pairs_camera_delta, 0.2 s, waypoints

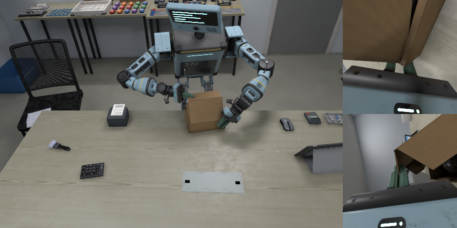R 126 -101 1564, 85 28 -44, 7 78 62, 2. L 299 71 1594, -56 67 50, 82 36 44, 18. Base. Camera 1169, -6 -75 -66

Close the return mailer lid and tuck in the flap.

R: position x=-1 y=+6 z=+1 rotation rx=-6.6 ry=+1.7 rz=+0.2 grip=-2 | L: position x=+0 y=+0 z=+0 rotation rx=+0.0 ry=-0.1 rz=+0.0 grip=+1 | base forward=+0 left=+0 turn_left=+0.0
